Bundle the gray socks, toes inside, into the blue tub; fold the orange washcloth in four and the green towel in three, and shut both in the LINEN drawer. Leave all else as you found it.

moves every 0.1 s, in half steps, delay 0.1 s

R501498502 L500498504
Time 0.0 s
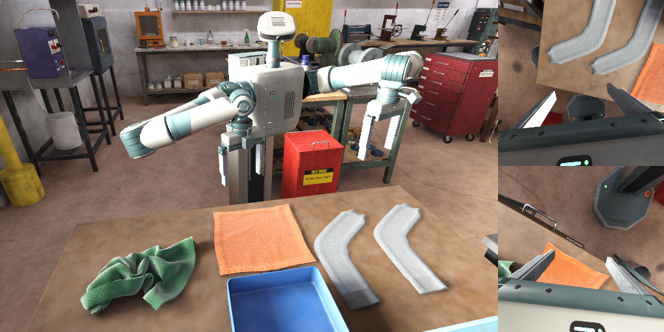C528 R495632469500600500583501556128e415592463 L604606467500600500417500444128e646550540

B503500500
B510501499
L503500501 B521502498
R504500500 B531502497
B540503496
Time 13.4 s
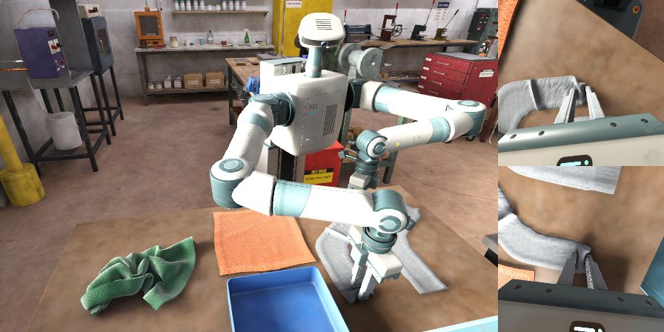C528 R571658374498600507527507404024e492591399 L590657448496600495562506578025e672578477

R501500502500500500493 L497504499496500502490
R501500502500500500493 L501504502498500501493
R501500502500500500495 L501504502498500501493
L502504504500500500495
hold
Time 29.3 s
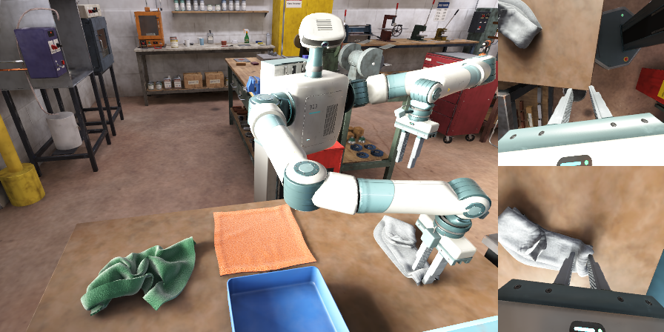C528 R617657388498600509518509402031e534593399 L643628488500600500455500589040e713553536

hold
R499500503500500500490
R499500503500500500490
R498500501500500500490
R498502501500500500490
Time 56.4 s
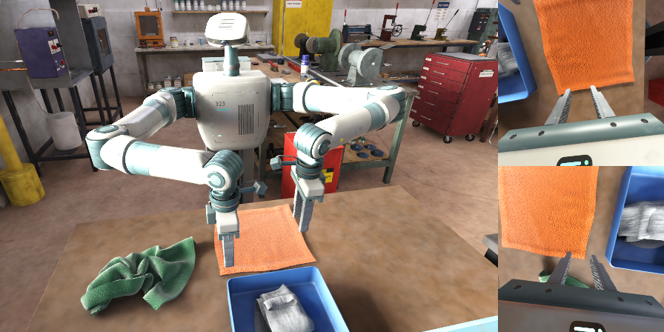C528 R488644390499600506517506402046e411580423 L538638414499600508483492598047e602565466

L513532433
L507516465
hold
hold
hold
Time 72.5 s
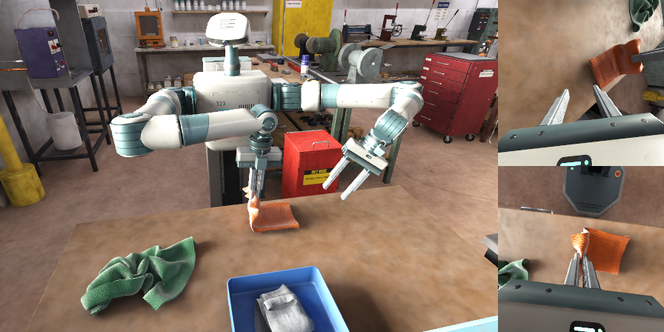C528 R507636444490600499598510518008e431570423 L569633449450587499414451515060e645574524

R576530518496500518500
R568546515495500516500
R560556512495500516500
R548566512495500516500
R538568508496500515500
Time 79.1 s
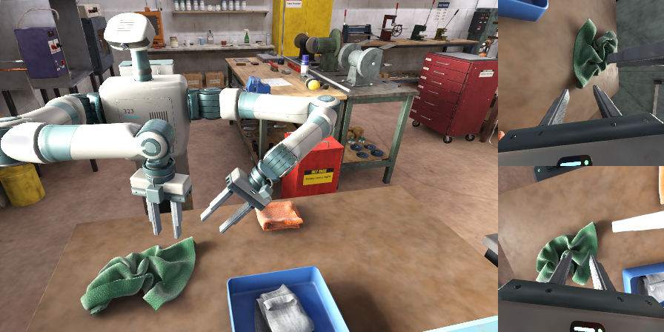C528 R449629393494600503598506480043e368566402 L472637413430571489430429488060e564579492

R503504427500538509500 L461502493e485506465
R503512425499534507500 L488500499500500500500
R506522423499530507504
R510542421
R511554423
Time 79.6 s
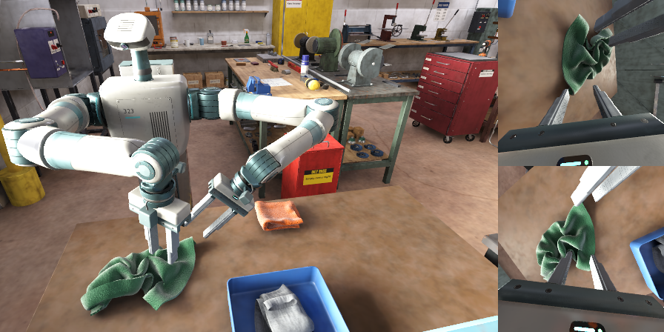C528 R451632376489599507588513455047e379568405 L463639411430571490430429490060e561579485

R508544445497502499500
hold
hold
hold
R496498502
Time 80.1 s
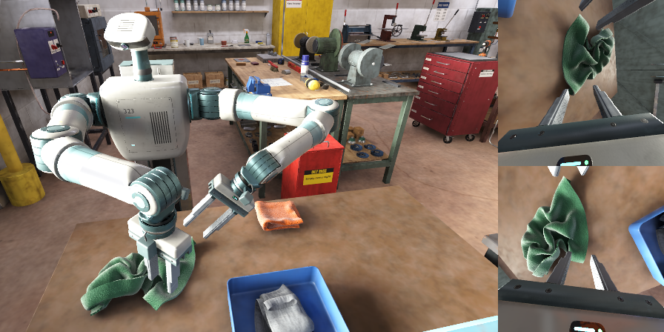C528 R452639365488599507586514451047e388573407 L463639410430571490430429490060e561579485

hold
hold
R499498503
R499498503 L501498502
hold
hold
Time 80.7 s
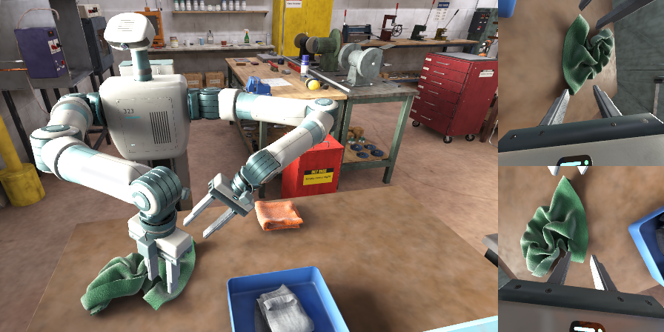C528 R453639365488599507586514451047e388573407 L463639410430571490430429490060e561579485

hold
hold
R499524503 L489520501
R499548503 L482542500
R501568502 L477558498500498500500
R500568500500498500500 L473558496
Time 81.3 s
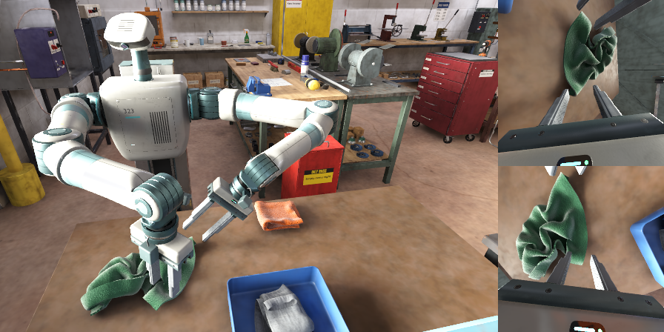C528 R453646365488599507586514451047e389577407 L461645410430571490430429489060e560582483

R499556503 L466540495
R497542504 L457520495e482504464
R496530502 L451504496e478494462
R496526502 L451500496
R496516502 L464498496
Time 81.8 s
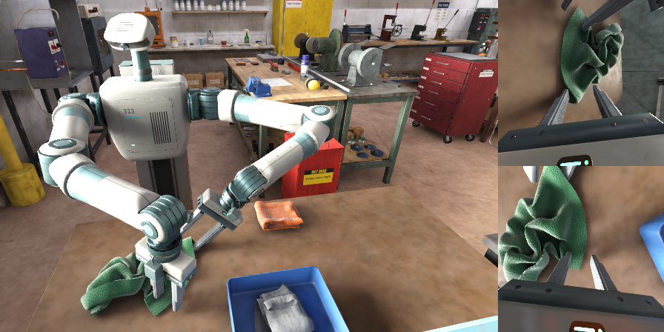C528 R453656365488599507587514452047e390583407 L453650409430571489430429489060e556583476

hold
R490502507 L499504503
R485502510500500500492 L509510504500500500490
R478504513 L516516505
R476504514500500500483 L521522505501500497471
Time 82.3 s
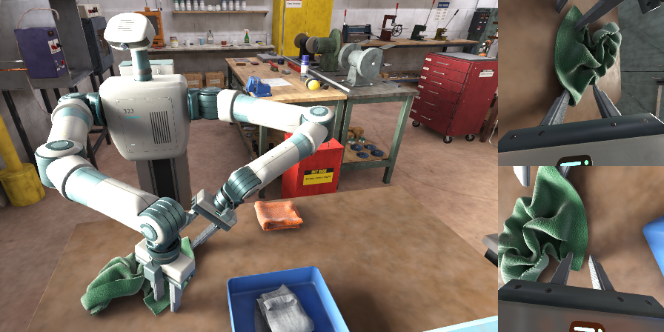C528 R452657366488599506587513452039e387583406 L452651409430570489431429489049e556584476

R476504514 L520520504
R478504513 L515516504
R483504511 L513512503
hold
hold
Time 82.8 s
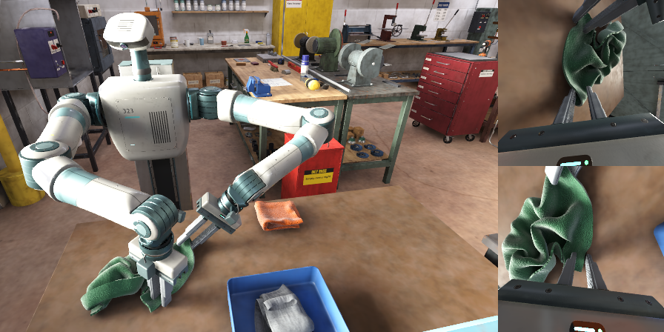C528 R448657368488599506587513452023e381583404 L454653409429570489431428490027e557586477

R499504503503500501490 L510512502501500497473
R498504501502500499490
R498504501500500500493
R499502503500500500493
hold
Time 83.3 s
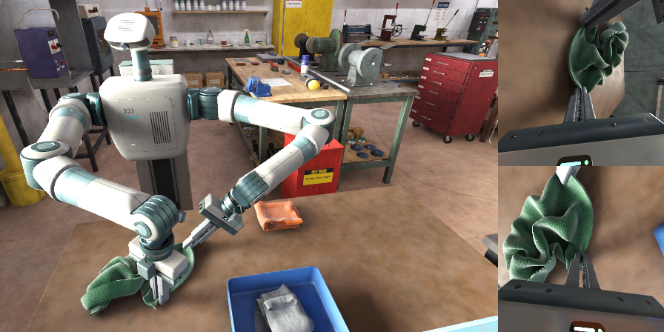C528 R448657368487599507587514452006e381583404 L455655409429570489431428489003e557587478

hold
hold
hold
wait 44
R477472507496508496500 L496476502494510487500
R455442514491514491500 L496448500487520478500
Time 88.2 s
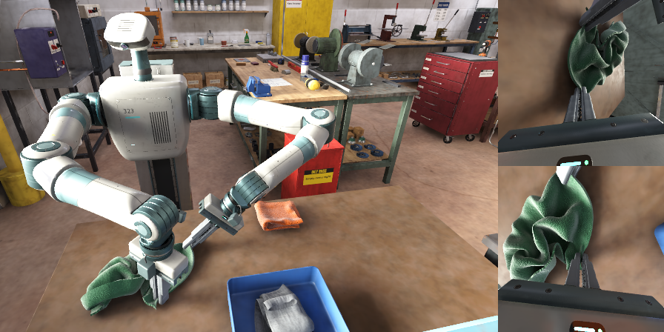C528 R448657368487599507586514452006e381583404 L455654409429570489431429489003e557586478

R436414519487518488495 L492422497481528471500e478430466
R430404522487520488500 L488412499480532470500e477422467
R431402523487520488500 L491412500480532470500e472420467
R433402522488522490500 L493412499480532470500
R435402526488520490500 L493412499480532470500
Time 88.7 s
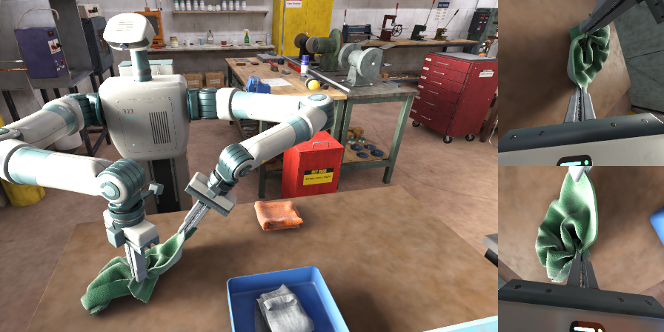C528 R435640372495600498580503440003e359572400 L454638409443582492418445514003e554573473

R437400530488520490500 L490408503480532470500
R437396536488520490500 L488404508481532471500
R438394542488522490500 L487400513481532471500e464420482
R440392550488522490500 L487396518481532471500e462416488
R443392556488520490500 L484394521481530471500e460414491
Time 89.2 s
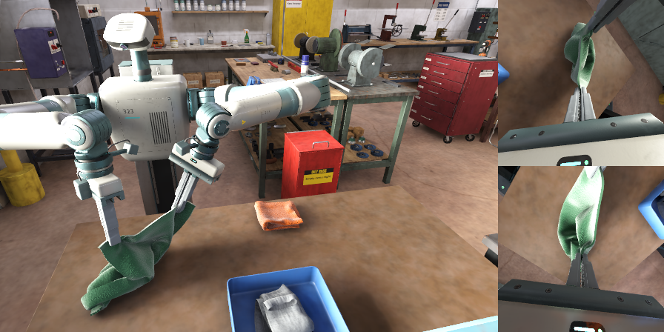C528 R422618378502599488569490428003e339559401 L452618409460591491415467541003e547556468

R444390557488520490500 L483392524481530471500e457418495
R445390559488520490500e437432534 L483390524481530471500e456418497
R445388559488520490500 L484390526480532470500e453418501
R446390561487520491500 L483390529481532471500e454420505
R448394566487520493500 L482396536481532471500e454422512
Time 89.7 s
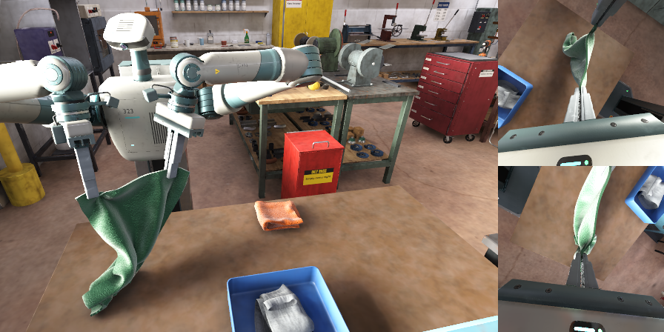C528 R410594391507597478557478421003e323545408 L449595414478596484423493563003e538537468

R449400573489520492500 L481400543481530471500
R454406581489520492500 L482406554482528473500
R457414589489518492500 L480412564483528475500
R462420598489516492500 L481420574484526477500
R468428606490516494500e475436553 L480426584484524477500e469436540
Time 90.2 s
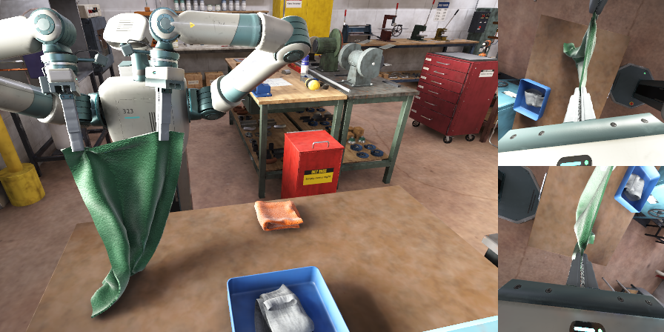C528 R399572409510594467542466416003e311528420 L445572426493596473441518579003e528518474

R469432612492516493500e480432559 L480432593485524479500e469436549
R472436617493516495500e484430562 L479434600487524478500
R470436618492514493500 L479436605487524478500
R473438619490514494500 L479438605487522478500
R472438617490516494500 L478438603487522478500
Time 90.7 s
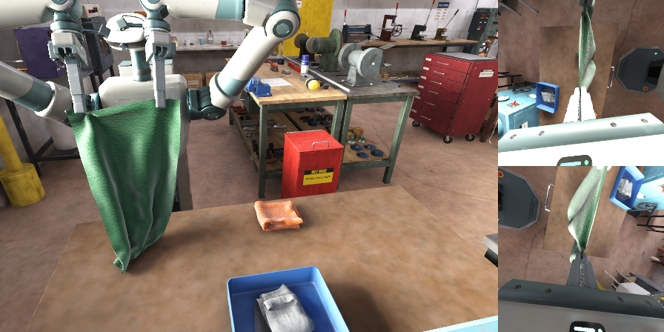C528 R393559431511591459531458415003e307516432 L441559445502593463458535584003e522506484

R473438619492516493500e493430584 L478438603487524478500
R473436619492516493500e492432591 L478436603487524478500
R473440615493514495500e491438589 L479440600487522479500
R480458581494510496500 L484458571490514485500
hold
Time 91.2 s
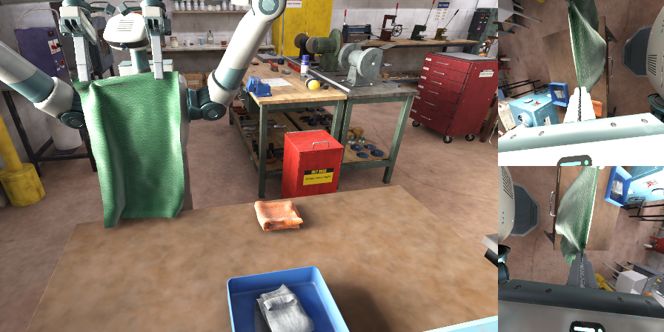C528 R387546456511587452519450415003e305501450 L436546467510587452479549585003e514495497

hold
R503500496 L503500496
hold
L501498506500502500500
hold
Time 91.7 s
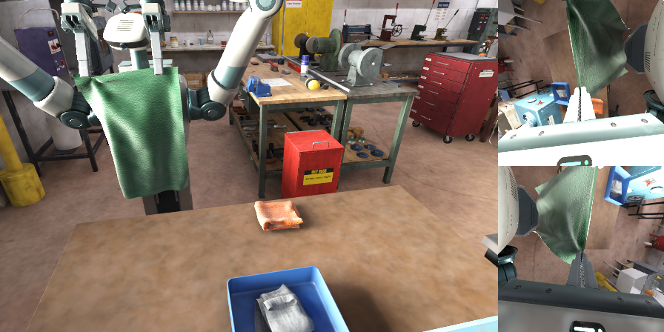C528 R387544458510587451518450415003e305498454 L436544469511587451481550585003e512493500

R499496507
R501498506
R501498506
R501498506
hold
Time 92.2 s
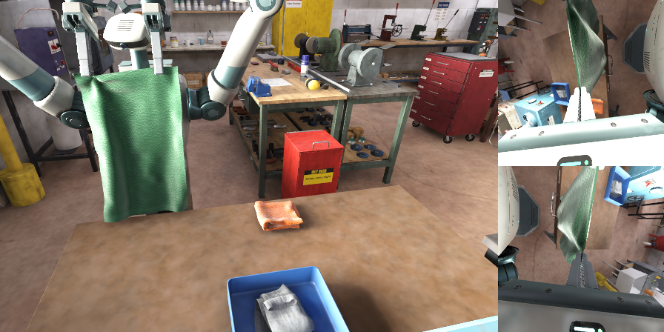C528 R387544460510587451518450415003e306498454 L436544469510587451482550585003e513493500

hold
hold
hold
hold
hold
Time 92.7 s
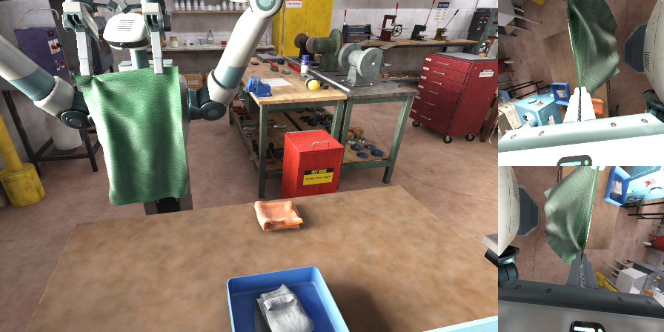C528 R387544460510587451518450415003e306498455 L436544469510587451482550585003e513493500

hold
hold
hold
hold
hold
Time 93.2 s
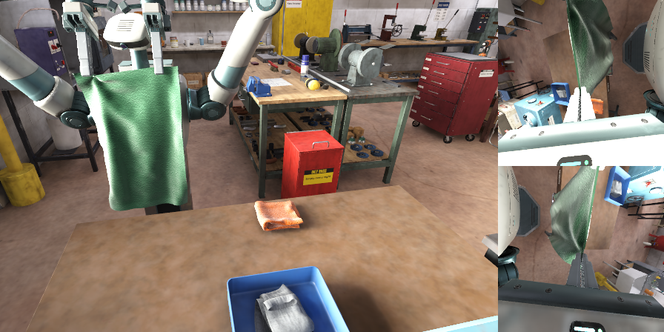C528 R387544460510587451518450415003e306498455 L436544469510587451482550585003e513493500

hold
hold
hold
hold
hold
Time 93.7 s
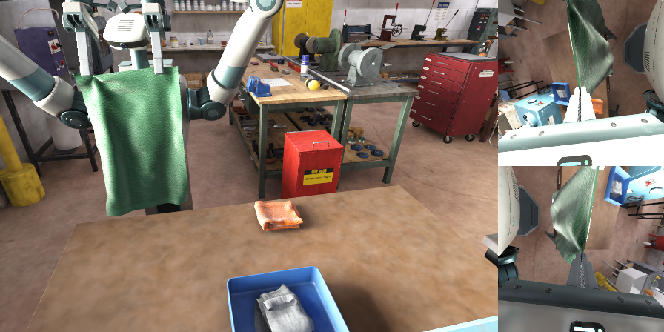C528 R387544460510587451518450415003e306498455 L436544469510587451482550585003e513493500

hold
hold
hold
hold
hold
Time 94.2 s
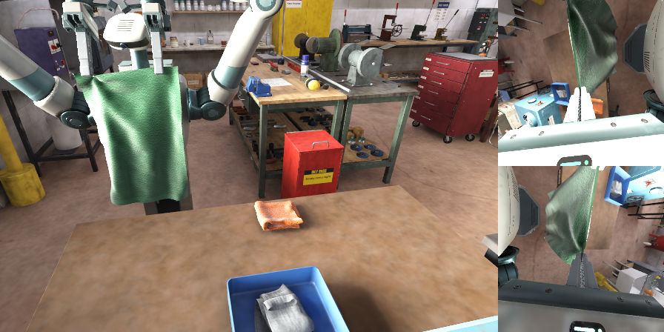C528 R387544460510587451518450415003e306498455 L436544469510587451482550585003e513493500

hold
hold
hold
hold
hold
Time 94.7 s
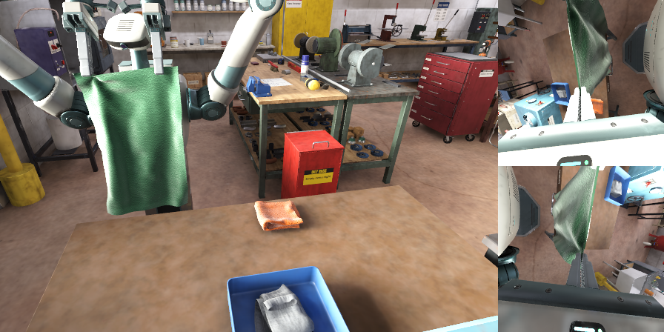C528 R387544460510587451518450415003e306498455 L436544469510587451482550585003e513493500

hold
hold
hold
hold
hold
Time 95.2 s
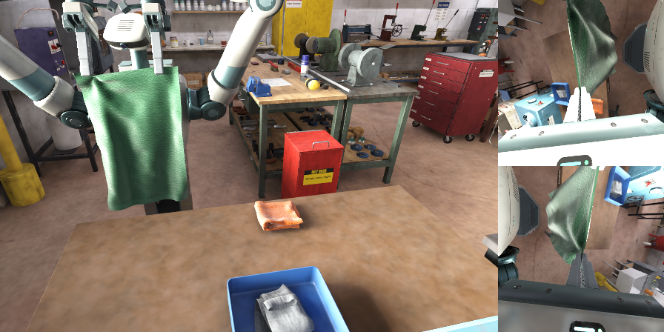C528 R387544460510587451518450415003e306498455 L436544469510587451482550585003e513493500

hold
hold
hold
hold
hold
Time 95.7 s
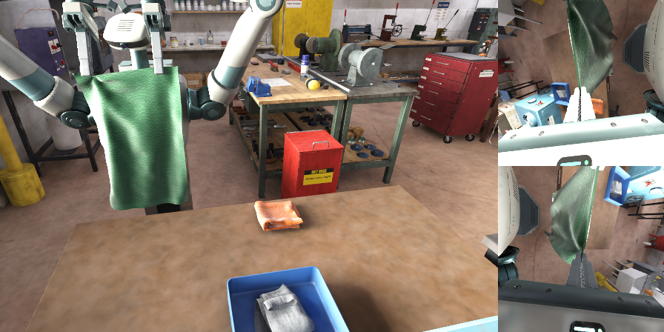C528 R387544460510587451518450415003e306498455 L436544469510587451482550585003e513493500

hold
hold
hold
hold
hold
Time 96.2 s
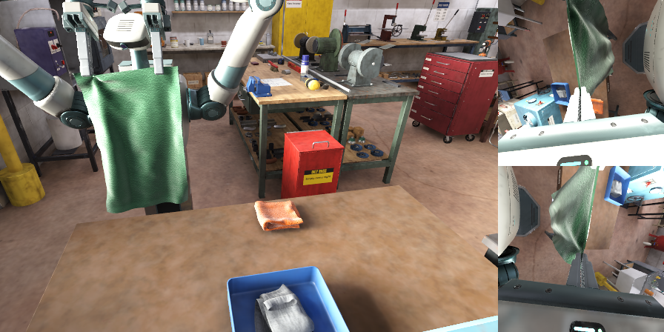C528 R387544460510587451518450415003e306498455 L436544469510587451482550585003e513493500

hold
hold
hold
hold
hold
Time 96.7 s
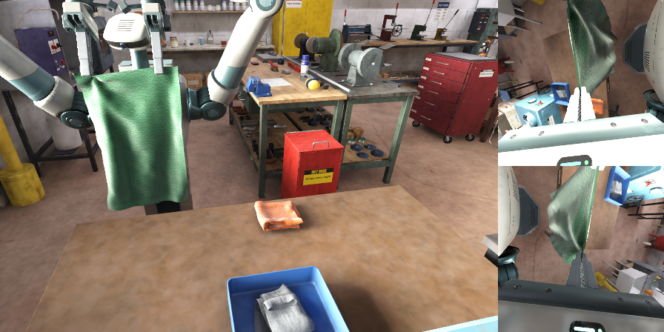C528 R387544460510587451518450415003e306498455 L436544469510587451482550585003e513493500

hold
hold
hold
hold
hold
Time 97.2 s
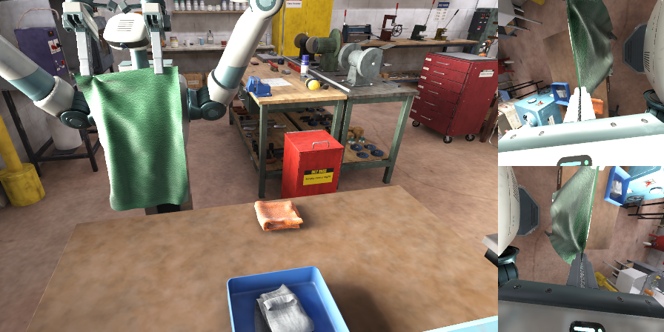C528 R387544460510587451518450415003e306498455 L436544469510587451482550585003e513493500

hold
hold
hold
hold
hold
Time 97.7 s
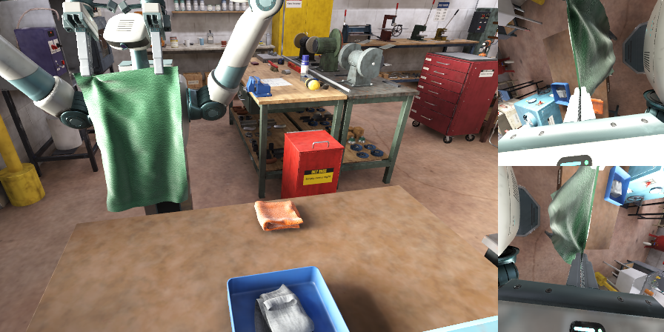C528 R387544460510587451518450415003e306498455 L436544469510587451482550585003e513493500

hold
R497542513510502502500 L496544511510500502500e503506487
R496588518520502504500 L496588518520500504500e507516470
R498620510527502504500 L498620510525500505500e512528447
R502624490527500504500 L504622489525500505500e515538432
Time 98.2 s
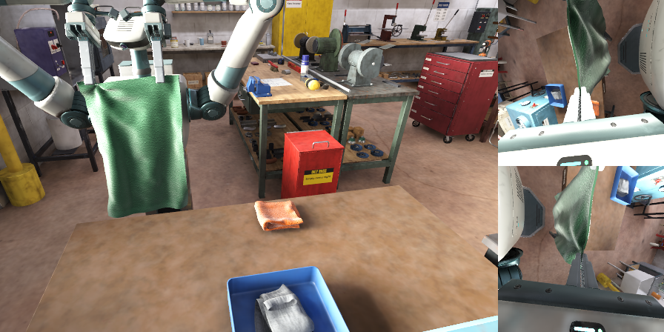C528 R387553462509590456518456412003e306499453 L435554471509590457481544588003e513493498

R509612460520500504500 L509612460518502504500e518544424
R514596435 L515598436e518548424
R519584417 L519584417e520552428
R520576407497500499500 L522576406e520556429
R523574399 L523574399497500499500e521560431
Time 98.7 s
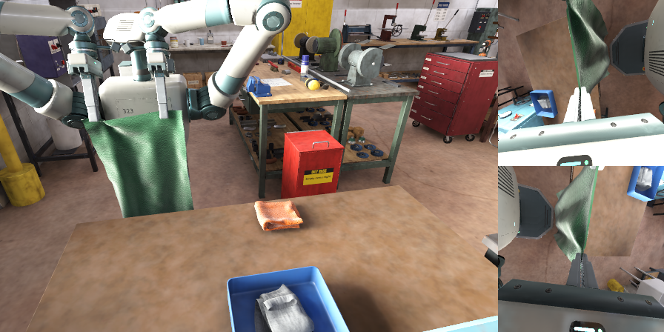C528 R389576449507594467519466408003e308509438 L438576459507594466481535592003e516502483

R523572394 L524574396e520564434
R522572393 L523574394
R522572393 L523572394
R523572394495500498500e503574447 L523570394496500500500
R523572394e503572453 L526570395
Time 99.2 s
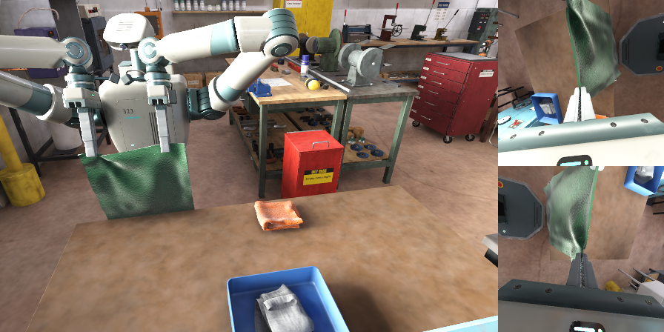C528 R394593426507594466519465408003e309525423 L442593436507594466481535592003e520516468

R523570394e505570457 L526570395
R523570394e506572459 L525572394
R523570390e508570462 L524570392495500498500
R523568390e510568466 L526568391
R524564387e513562469 L525562389497500499500
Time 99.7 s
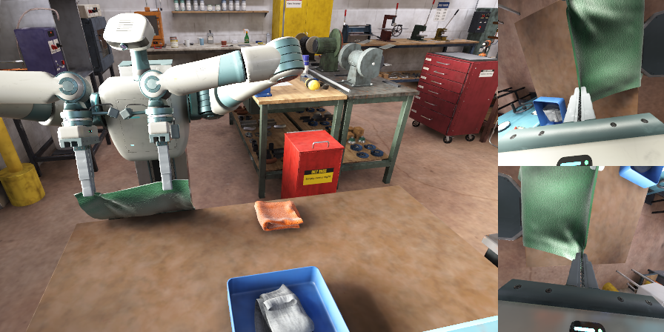C528 R399609403507593465519464409003e310540414 L447609412508593464481536591003e523531458

R524558387 L527558388500500500500
R525552385500500500500 L527552384501500502500
R525550380 L528550383503500501500e489554465
R525546380502500499500 L527546381e482550464
R525546380502500499500 L527544381503500501500e474548462
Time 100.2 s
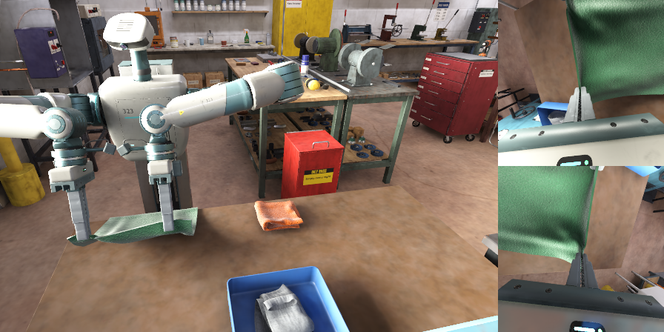C528 R405622378507594466520466408003e314552408 L453622388507594466481534592003e523544449

R525542380503500501500 L527542381e470550459
R524542378503502501500 L527542379503500501500e465554457
R527544379503502501500 L527544379503500501500e458554456
R526544377 L528544378503500501500
R524544378502500499500 L527542381503500501500
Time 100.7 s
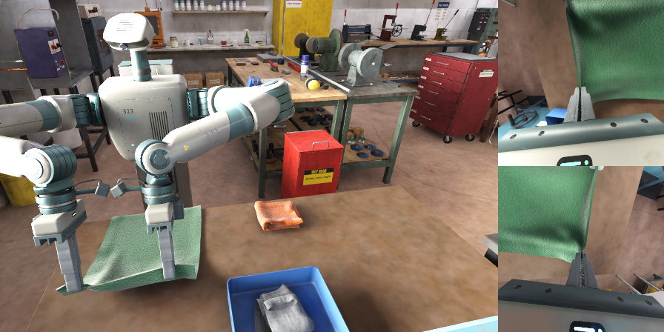C528 R411634350506595470519470407003e327564402 L459634359506595470481530593003e514557439

R525542380502500499500 L527542381
R524540383503500501500 L527542384502500499500
R524538387 L525540389502500499500
R516526420500500500500 L519526421e420546462
R507508461 L510508462
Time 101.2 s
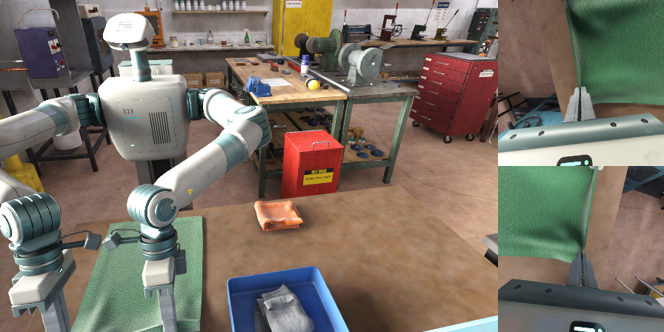C528 R415643327506596474520473406003e342572399 L463644336506596474481527594003e501569431

R500476504 L502476504496500500500
R496452536496500500500 L494450537496500500500
R490442561496500500500 L491440563496500500500
R487444581496500500500e444456508 L489444581e556452532
R483458600497500499500e434458511 L484456598497500499500e563452540
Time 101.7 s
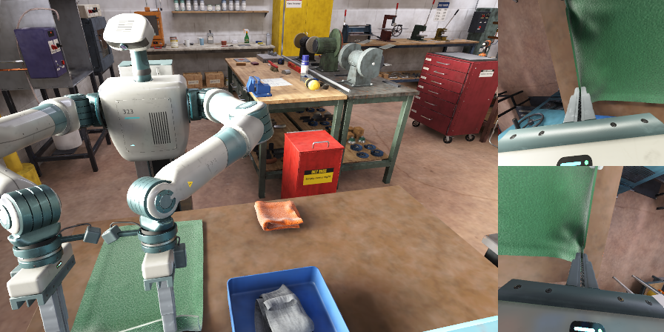C528 R415637330506595470520470407003e342570399 L463638340507595470481531593003e502566431

R481468613497500499500 L482470612497500499500e561454541
R478486625 L480486624497500499500
R479502632497500499500 L481502631498500501500
R479522632 L479522632498500501500
R479540627497502499500 L479540627498500501500e540500527
